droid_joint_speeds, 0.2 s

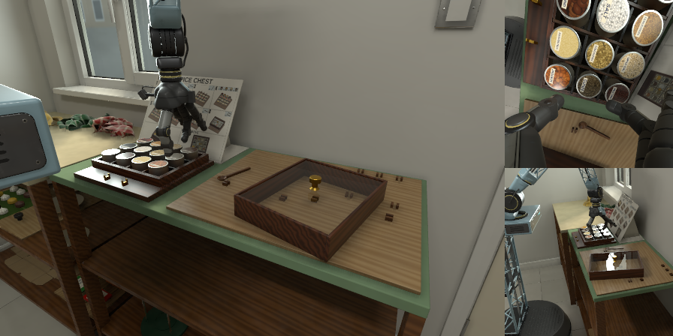R joints -5 42 25 120 -40 26 34, 566 243 111, 1 1 -100, 89 45 2, 73, tips 0 -57 176, 30 125 157, 0 40 170, -30 125 157. Torso joints 578. Base. Camera 94 -457 381, 69 60 -40, 66 -76 0

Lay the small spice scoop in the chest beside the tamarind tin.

[-0.14, -0.02, -0.37, -0.09, 0.45, -0.05, 0.86, 0.63, 0.000, 0.024, -0.010, 0.000, 0.000, 0.000, 0.000, -0.039, -0.020, 0.000, 0.000, 0.000, -0.001, 0.000, 0.000, 0.00]
